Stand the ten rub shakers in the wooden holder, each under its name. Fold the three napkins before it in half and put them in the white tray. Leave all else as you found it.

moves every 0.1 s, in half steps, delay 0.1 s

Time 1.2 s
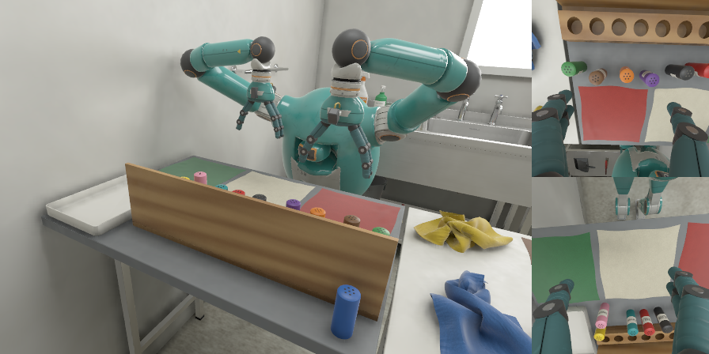C523 R498559492500600500588500452126t500425646i512574647m488574647e438516536 L541558412500600500412500547126t500575645i512426647m488426647e610511436

hold
B505502500
B516507500
B529512500
B534515500
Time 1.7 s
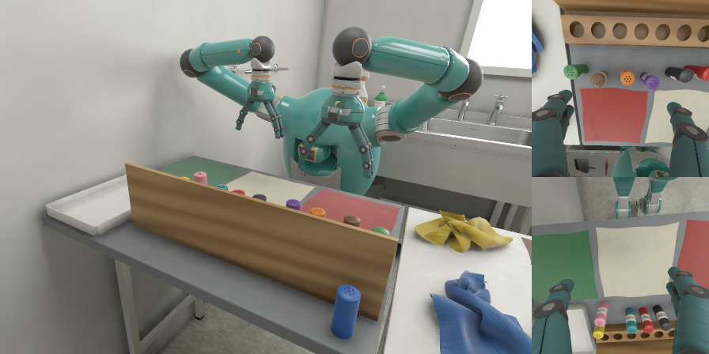C523 R497559489500600499588499452126t500425646i512574647m488574647e438516533 L540557408500600500412500548126t500575645i512426647m488426647e610511433

B529513500
B516507500
hold
hold
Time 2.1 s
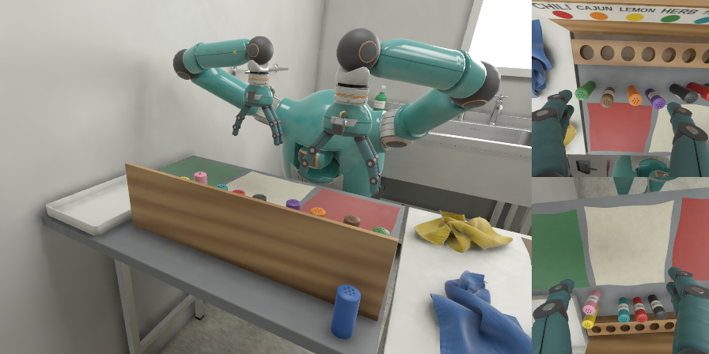C523 R496559475500600501588500452126t500425646i512574647m488574647e437516520 L539558394500600501412500547126t500575645i512426647m488426647e609511420

hold
hold
hold
hold
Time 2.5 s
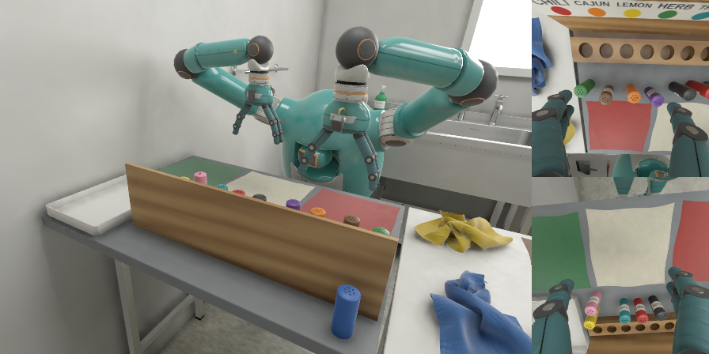C523 R496559477500600500588500452126t500425646i512574647m488574647e437516520 L539558396500600501412500548126t500575645i512426647m488426647e609511420

hold
R502502494500498500500t500501500i500499500m500499500 L505500496t500499500i500501500m500501500
R505504486500494500500t500503500i500497500m500497500 L513498492t500498500
R511506478500490500500t500507503i500495502m500495502 L523496485t500493503i500505502m500505502
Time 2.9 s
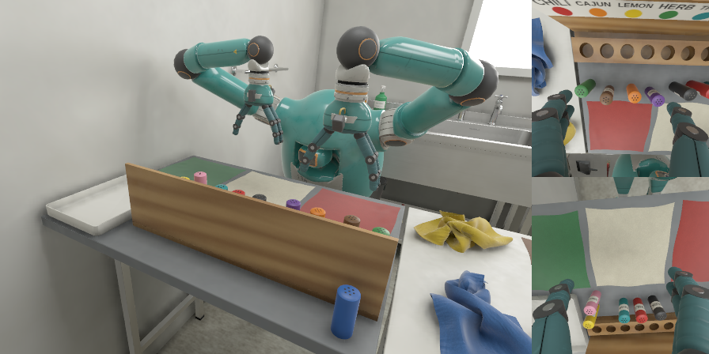C523 R497559476500600500588500453126t500426646i512573647m488573647e437516520 L540558396500600500412500548126t500575646i512427647m488427647e609511420

R514508470500486500500t500503500i500498500m500498500 L532494479t500497500i500503500m500503500
R518512461500482500500t500505501i500496501m500496501 L541494473t500494502i500505502m500505502
R520514451500480500500t500515503i500488503m500488503 L549492469t500484503i500512503m500512503
R525516444500476500500t500502499i500498499m500498499 L554492465t500498499i500503499m500503499
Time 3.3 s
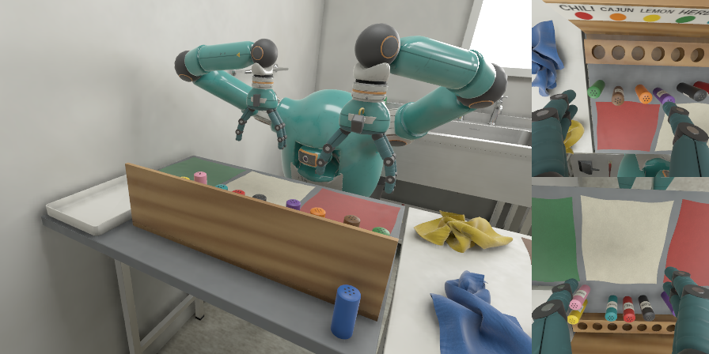C523 R500561469500600500593500464119t500432647i512568648m488568648e439517513 L548556391500600500412500548120t500569647i512431648m488431648e614512420

R527518438500472500500t500503498i500496498m500496498 L558492460i500504498m500504498
R528520434500470500500t500499498i500504498m500504498 L561490460t500505496i500497497m500497497
R529520432500470500500t500510501i500493501m500493501e537512445 L562490461t500499499i500501499m500501499e533502506
R530520430497470500500t500502499i500496499m500496499e540510447 L562490461t500496499i500504499m500504499e530502506
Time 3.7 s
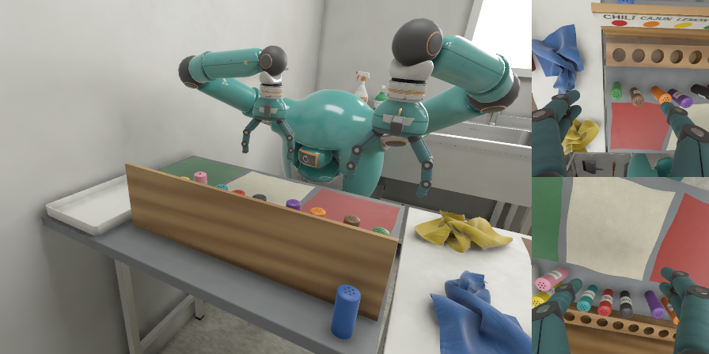C523 R506565455500600501599500484110t500437646i512564647m488564647e446520500 L560554382500600501412500548113t500566646i512436647m488436647e621514420

R531520429497468500500t500508499i500490499m500490499e542516449 L559490461t500495500e525504506
R531522429500468500500t500506499i500492499m500492499e544518448 L556492463t500496500i500505500m500505500
R530520430500470500500t500507499i500489499m500489499 L552492466t500497500i500505500m500505500
R528518434497470500500t500505500i500495500m500495500 L545492471497500500500i500506500m500506500
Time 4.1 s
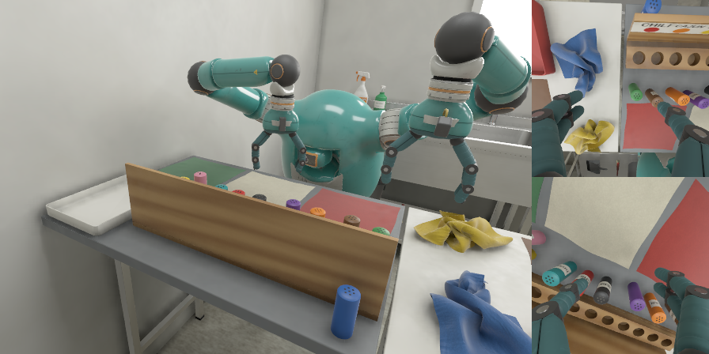C523 R512570439500600501600500508091t500446646i512554647m488554647e455523488 L573552374500600501412500548103t500561646i512441646m488441646e627515421

R527518438497472500500t500505500i500493500m500493500 L536494477t500498500i500505500m500505500
R523518443498474499500t500506500i500495500m500495500 L524496483t500497500
R522516449500478500500t500507500i500495500m500495500 L515498489t500496500
R519512457500482500500t500507500i500495500m500495500 L508498496t500496500
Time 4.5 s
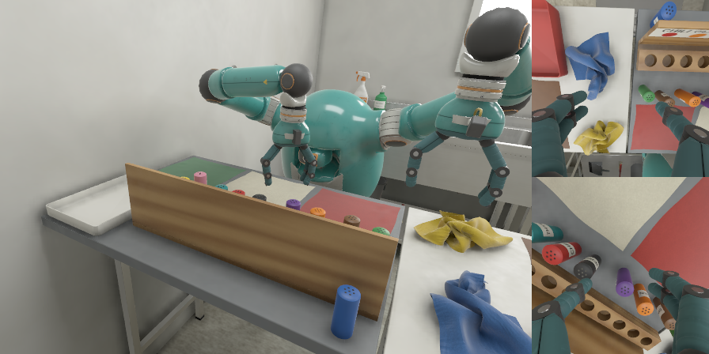C523 R518574426500600501596499528076t500453646i512546647m488546647e465527479 L580551369500600500412500548094t500558646i512446646m488446646e629516421

R514510466497484500500t500506500i500495500m500495500 Li500504500m500504500
R510506475497488500500t500499500i500495500m500495500 Lt500491501i500509501m500509501
R506504485500492500500t500502500i500496500m500496500 Lt500498500i500502500m500502500
R503502492t500508499i500494500m500494500 Lt500501500i500497500m500497500
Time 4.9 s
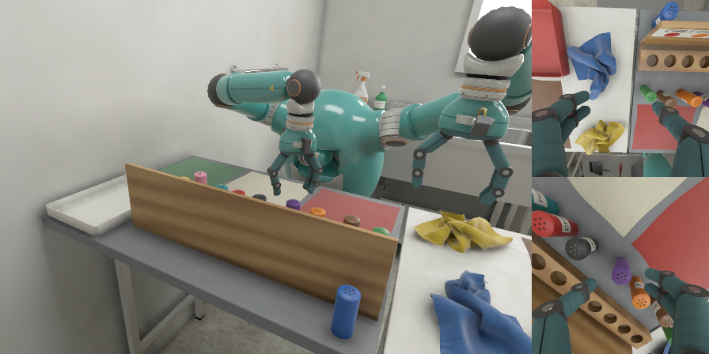C523 R521575419500600500592500538067t500457646i512541647m488541647e472530475 L581551369500600499412500548083t500552646i512451647m488451647e630516421

Rt500503499i500499500m500499500
Rt500507499i500494500m500494500
Rt500497500i500501500m500501500
Rt500499500i500501500m500501500
R500506500i500502500m500502500
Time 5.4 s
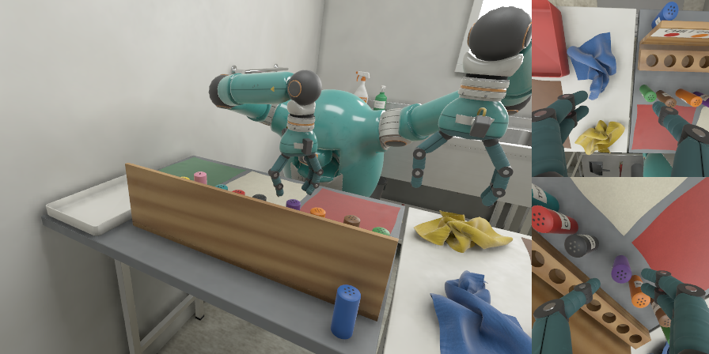C523 R521576419500600500592500539056t500463645i512536647m488536647e473530474 L581551369500600499412500548090t500554646i512447647m488447647e630516421

R501514498t500501500i500499500m500499500
R502522497t500505500i500496500m500496500
R504524498t500502500i500498500m500498500
R503524500t500504500i500497500m500497500
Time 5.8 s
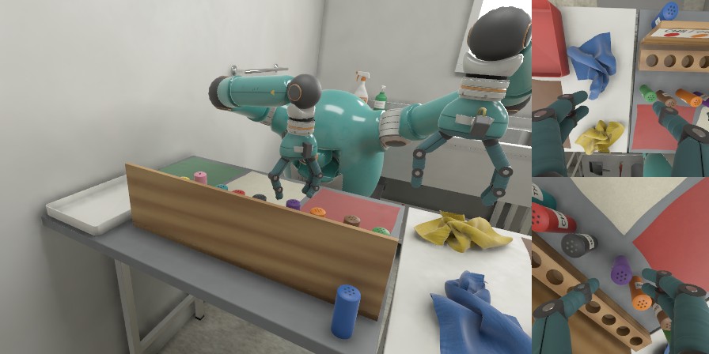C523 R521578418500600500592500539057t500463645i512537647m488537647e473532474 L581551369500600499412500548090t500554646i512447647m488447647e630516421

R500522500t500501500i500499500m500499500
R500520500t500499500e496502502
R500520500t500501500
R499514502t500500501i500499500m500499500
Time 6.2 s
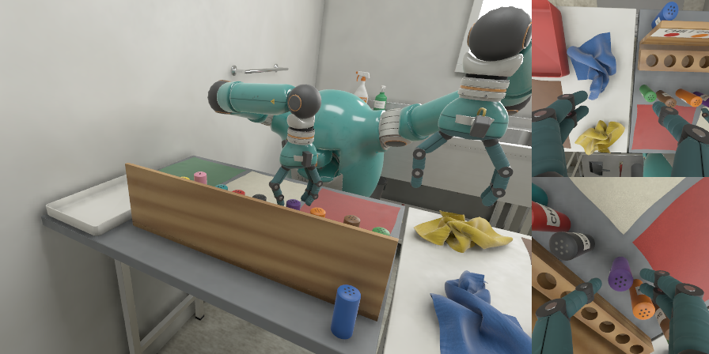C523 R522583418500600500592500539053t500465645i512535647m488535647e472534473 L581551369500600500412500548090t500554646i512447647m488447647e630516421

R500510500
hold
R500502500
Rt500505499i500496500m500496500
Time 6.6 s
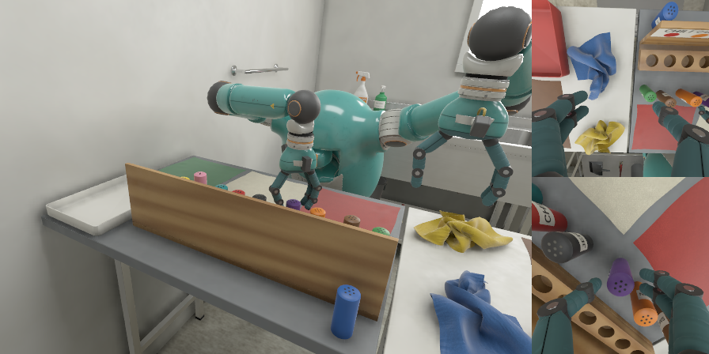C523 R522586418500600500592500539052t500465646i512534647m488534647e472534473 L581551369500600499412500548090t500554646i512447647m488447647e629516421

Rt500513499i500488500m500488500
Ri500488500m500488500
Rt500511500i500488500m500488500
Rt500503499i500498499m500498499
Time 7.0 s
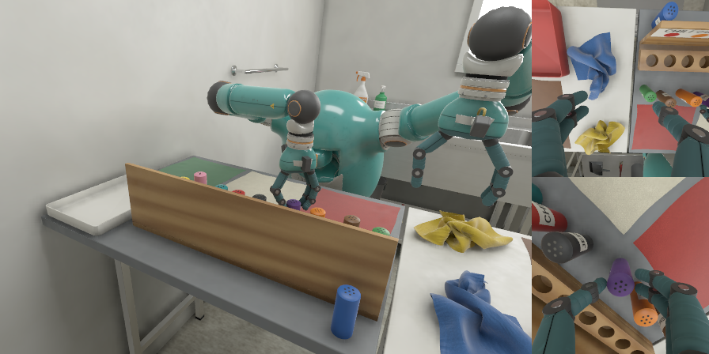C523 R522586418500600500592500539034t500475645i512526647m488526647e472534473 L581551369500600499412500548090t500554646i512447647m488447647e629516421

Rt500507498i500495499m500496499
Rt500512495i500492497m500493497
Rt500512496i500490497m500491497
Rt500513496i500489497m500490497
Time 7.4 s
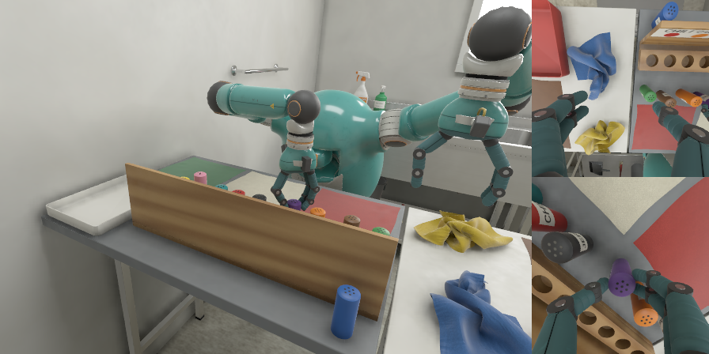C523 R522586418500600500592500539029t500478645i512524647m488523646e472534473 L581551369500600499412500548090t500554646i512447647m488447647e629516421

R500500500
Rt500512496
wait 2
R498488499497502500500
R498476499497504500500
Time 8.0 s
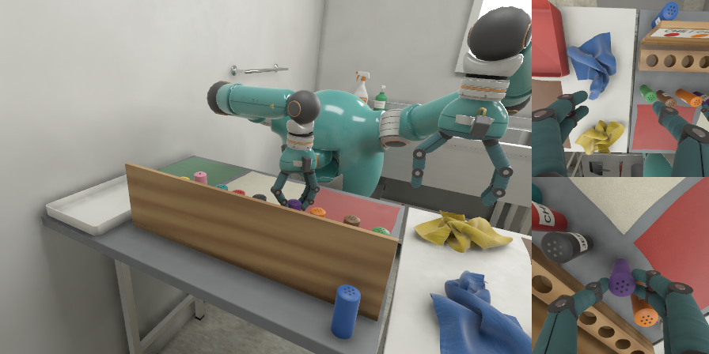C523 R522586418500600500592500539028t500478645i512523646m488522646e472534473 L581551369500600499412500548090t500554646i512447647m488447647e629516421

R500464497500506500500
R497460493500510500500
R490466486500514500500
R479474475500520500500
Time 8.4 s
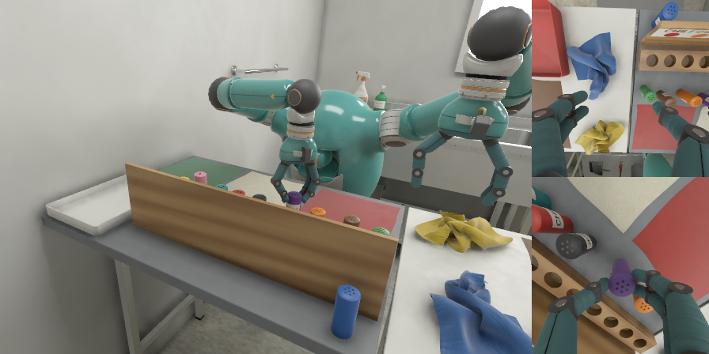C523 R521579417500600499594500534028t500478645i512523646m488522646e473531474 L581551369500600499412500548090t500554646i512447647m488447647e629516421

R465478463500526500500
R455482456500532500500
R451488455500536500500
R449492461499536502500
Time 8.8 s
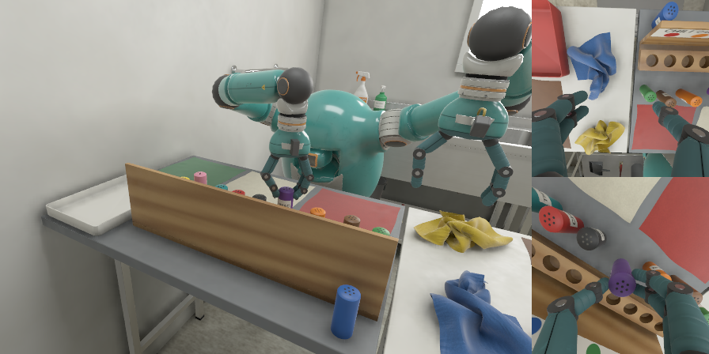C523 R514574410500600499599500516028t500478645i512523646m488522646e476530473 L581551369500600499412500548090t500554646i512447647m488447647e629516421

R444496472499536502500e504492501
R436498484499536502500e489494505
R426498494499538502500e474500509
R423502502500536500500e465506512
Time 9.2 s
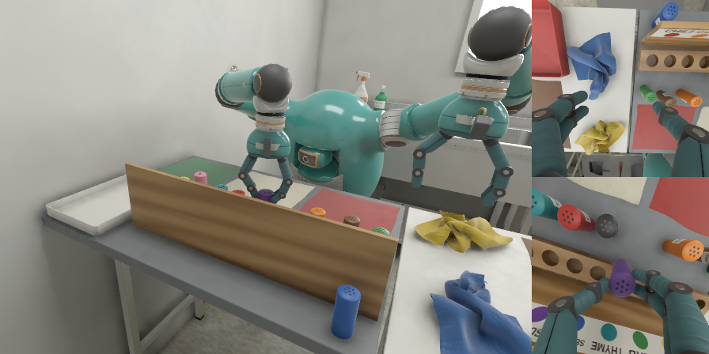C523 R502573403500600499599500488028t500478645i512523646m488522646e477529473 L581551369500600499412500548090t500554646i512447647m488447647e630516421

R426504504500532500500e464502516
R435502505500526500500
R448504507499520502500
R460506508499516502500
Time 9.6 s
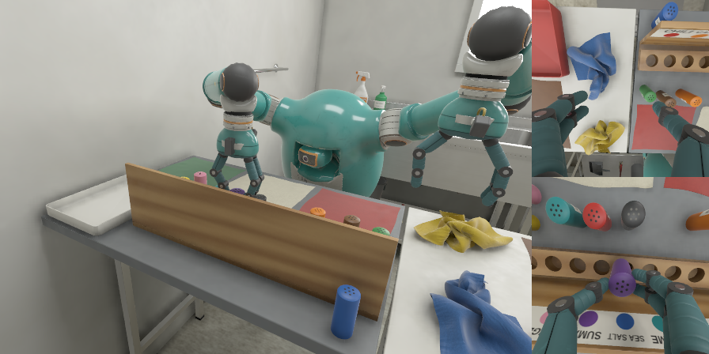C523 R486573404500600499594500465028t500478645i512523646m488522646e470530476 L581551369500600499412500548090t500554646i512447647m488447647e630516421

R465508507500512500500
R471510506500508500500
R477510505500506500500
R485506504500504500500
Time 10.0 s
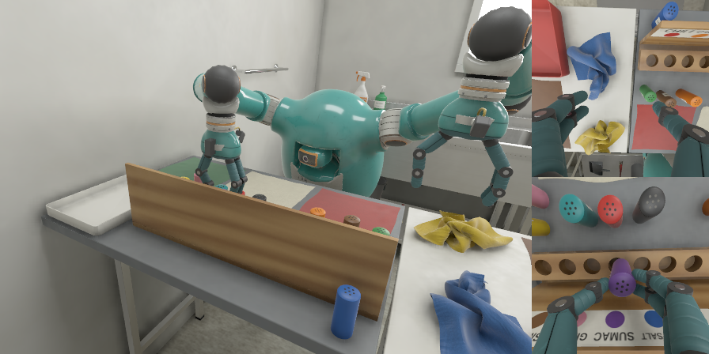C523 R478575406499600499590500456028t500478645i512523646m488522646e464531478 L581551369500600500412500548090t500554646i512447647m488447647e630516421

hold
hold
hold
R500504497501500498500
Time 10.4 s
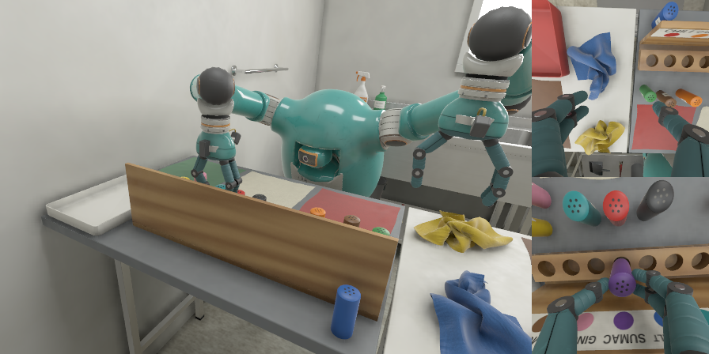C523 R476576406499600499589500454028t500478645i512523646m488522646e463532479 L581551369500600499412500548090t500554646i512447647m488447647e630516421

R500510497502500497500
R500516497
R501518498
R500520500
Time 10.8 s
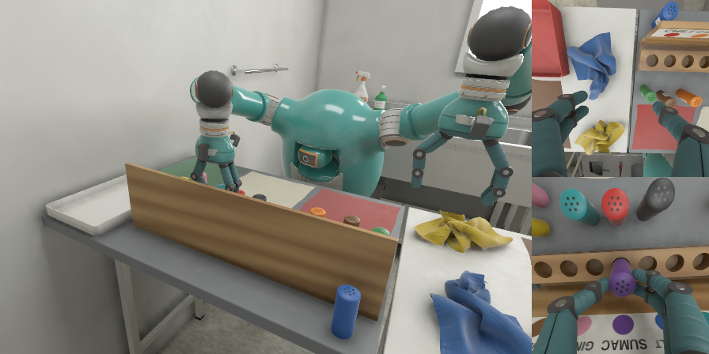C523 R476578406501600500589499454028t500478645i512523646m488522646e463533478 L581551369500600499412500548090t500554646i512447647m488447647e630516421

R499520502
R500516500
R500512500
R500506500
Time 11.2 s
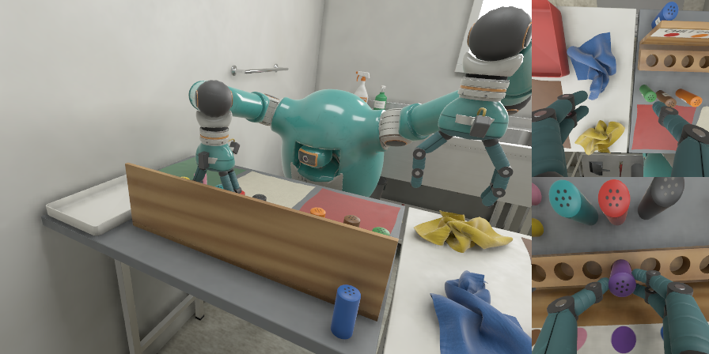C523 R476582406501600500589500454028t500478645i512523646m488522646e462535478 L581551369500600499412500548090t500554646i512447647m488447647e630516421

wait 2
R500502500t500506498i500494498m500496499
Rt500500501i500499500m500499500
Rt500499500i500502500m500502500
Rt500498500i500503500m500503500
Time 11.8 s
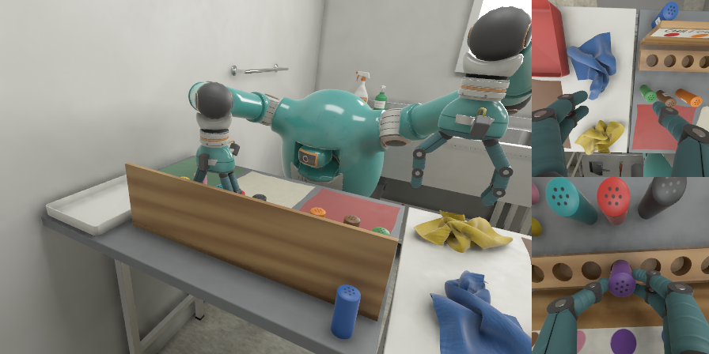C523 R476583406501600500589499454029t500477645i512523646m488522646e462536478 L581551369500600499412500548090t500554646i512447647m488447647e630516421

Rt500497499i500504500m500504500
Rt500496500i500504500m500504500
Rt500497500i500502500m500502500
Rt500497500i500501500m500502500
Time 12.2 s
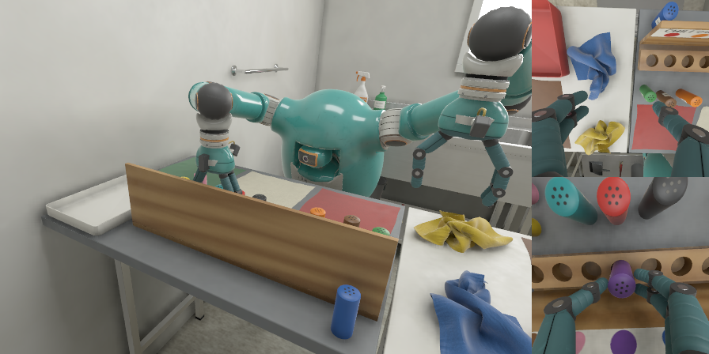C523 R476583406501600500589500454036t500474645i512527647m488526646e462536478 L581551369500600499412500548090t500554646i512447647m488447647e630516421

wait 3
Rt500499500
hold
R500494500
R500480500
R502468501t500499500i500501500m500501500
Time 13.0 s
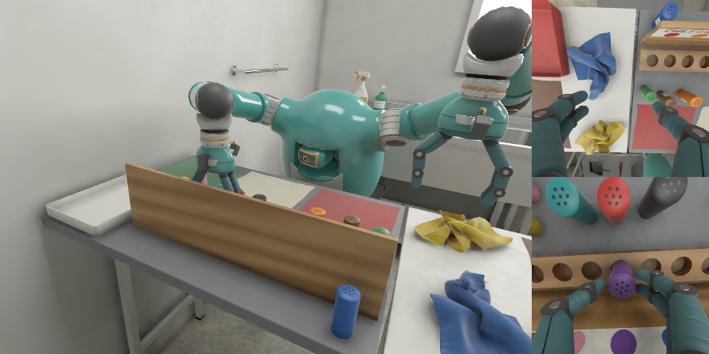C523 R476582406501600500589500454041t500470645i512528647m488528646e462536478 L581551369500600499412500548090t500554646i512447647m488447647e630516421

R502462501
R499466509t500498500i500502500m500502500e502478504
R492474521500502500500i500502500m500502500e484476516
R485480538t500497500i500503500m500503500
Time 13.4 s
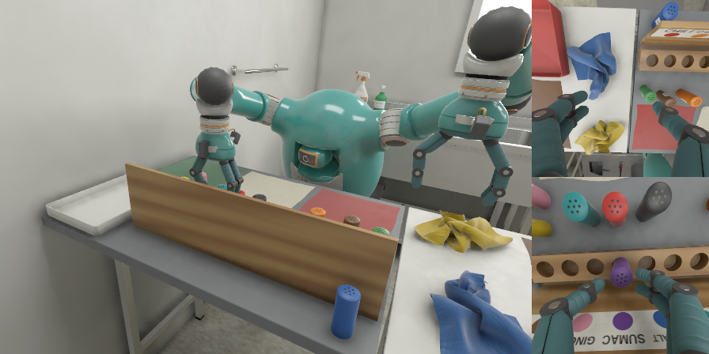C523 R476575406501600500589499454042t500470645i512529647m488529646e463532478 L581551369500600499412500548090t500554646i512447647m488447647e630516421

R479482554500502500500
R474486565t500497500i500504500m500504500
R472492571502502501500i500503500
R472496574t500497500i500504500m500504500
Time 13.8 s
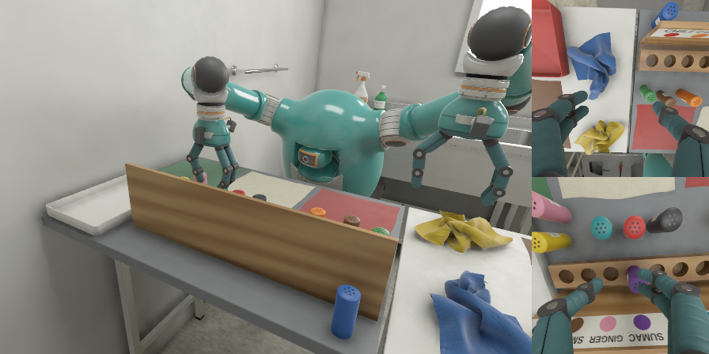C523 R472571417500600500588500453048t500467645i512532647m488532646e452528488 L581551369500600499412500548090t500554646i512447647m488447647e630516421

R471500575
R469506581t500496500i500503500m500503500
R468510590e446498587
R468512590t500496500i500503500m500503500
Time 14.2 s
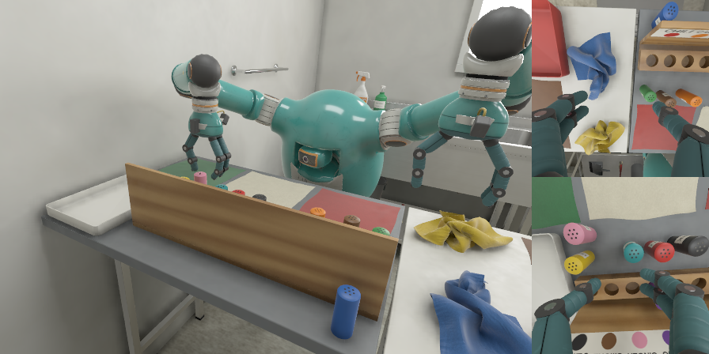C523 R465571434500600500588500452054t500464645i512535647m488535646e440528503 L581551369500600500412500548090t500554646i512447647m488447647e630516421

R471512585
R477510570501500498500m500502500
R482508549i500502500
R489504529
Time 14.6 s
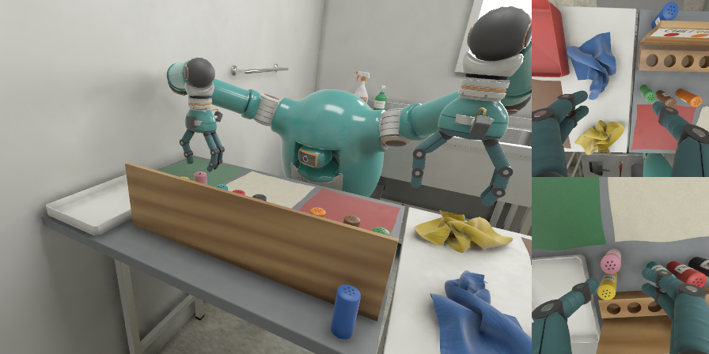C523 R459574452500600500588500452060t500460645i512538647m488538646e431529520 L581551369500600500412500548090t500554646i512447647m488447647e630516421

Ri500501500
hold
hold
Re503488502
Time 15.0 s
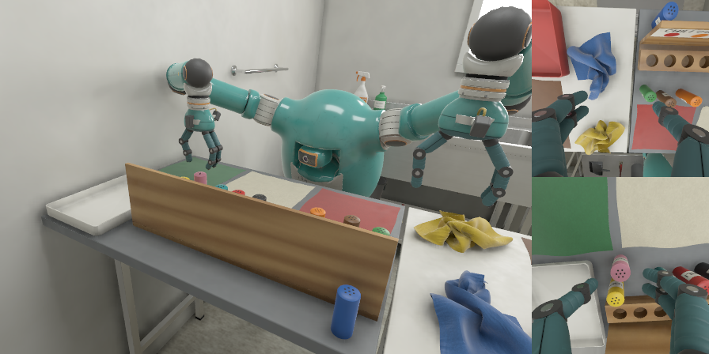C523 R458575456500600500588500452061t500460645i512539646m488538646e430529524 L581551369500600499412500548090t500554646i512447647m488447647e630516421

Re507474507
R500500500e509470509
Re510468510
Re511468508
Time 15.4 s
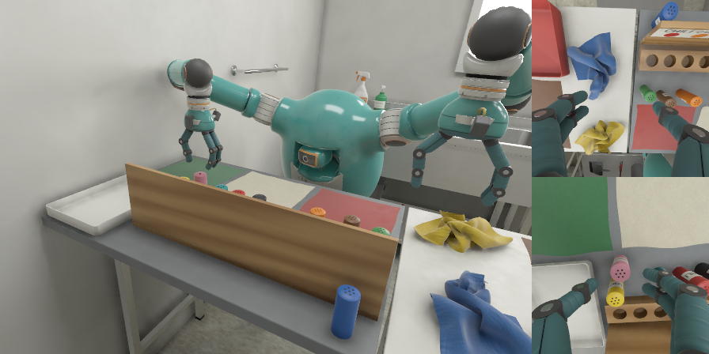C523 R458575456500600500588500452061t500460645i512539646m488538646e431525525 L581551369500600499412500548090t500554646i512447647m488447647e630516421

Re514464508
Re515464506
Re515466506
R500500500e517468504
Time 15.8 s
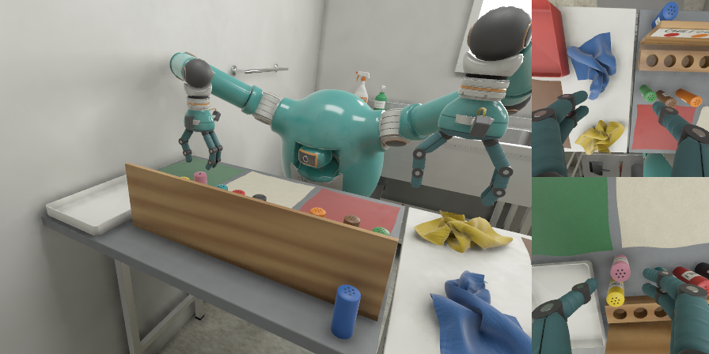C523 R458575456500600500588500452061t500460645i512539646m488538646e434517526 L581551369500600499412500548090t500554646i512447647m488447647e630516421

Re515472503
hold
hold
hold
